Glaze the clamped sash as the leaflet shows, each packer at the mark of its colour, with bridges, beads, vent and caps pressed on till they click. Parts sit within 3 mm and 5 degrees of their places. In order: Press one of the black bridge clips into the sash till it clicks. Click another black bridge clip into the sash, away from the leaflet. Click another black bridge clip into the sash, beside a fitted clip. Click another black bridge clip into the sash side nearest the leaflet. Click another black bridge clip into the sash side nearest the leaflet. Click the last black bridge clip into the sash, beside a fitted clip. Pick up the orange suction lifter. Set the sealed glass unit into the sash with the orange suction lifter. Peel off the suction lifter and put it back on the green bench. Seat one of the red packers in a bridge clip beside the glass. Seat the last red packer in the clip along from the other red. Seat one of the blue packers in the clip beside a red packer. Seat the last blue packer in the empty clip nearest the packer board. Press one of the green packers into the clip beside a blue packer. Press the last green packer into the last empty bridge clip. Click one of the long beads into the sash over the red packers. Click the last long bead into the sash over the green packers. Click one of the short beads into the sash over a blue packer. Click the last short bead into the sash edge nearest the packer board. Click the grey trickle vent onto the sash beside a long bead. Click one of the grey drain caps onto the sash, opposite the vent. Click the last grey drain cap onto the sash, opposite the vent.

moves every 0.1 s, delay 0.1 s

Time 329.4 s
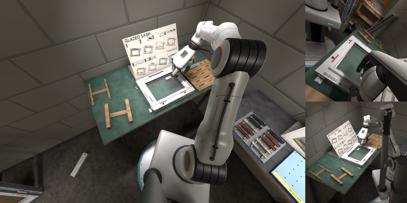C562 R551655389510599505414511451030t523529661i524599657m509562606r486557594l470555585e555553309

R501504499501500499500t501505495i500497500
R500511500502500497500
R499516500503500496500t500502499
R499517501503500495500t500502500
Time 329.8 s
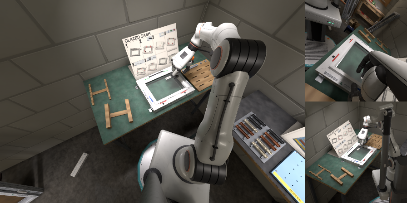C562 R551658389512599507414514451023t524534655i524596656m509562605r486557594l470555585e554553309

R499515500503500496500t500503500
R499512500502500497500t500502499i500498499l501500499
R500510499t501504499i501496499m500500497r500500497l501501497
R501509499501500500500t500501500i500499500m500499500r499500500l501500500
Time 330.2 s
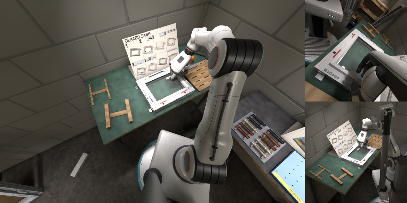C562 R550665390518598509415520452020t523537655i524595656m509562605r486557594l470555584e553553310

R501506499i500501500m500500501r500500501l500500501
Ri499502501
hold
hold
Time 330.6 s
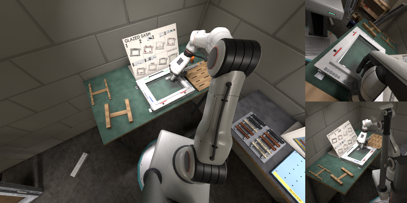C562 R551667390518598510415521452019t524538654i524596657m509562605r486557594l470555585e553553310

hold
Rt500500501
Rt501501501i500499500
Rt501507500i501493500
Rt501512500i502488500
Ri501489500
R500500498i500494499
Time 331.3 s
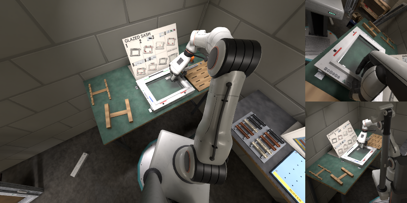C562 R551667390518598510415521452006t524547654i525586657m509562605r486557594l470555585e553553310

Rt500493500i500499499
Rt500495499i501497498m500500498r500500498l500500498
R500500499t500498498i501495497m500499495r500500496l501500496
Rt500501499r500500496l501501496
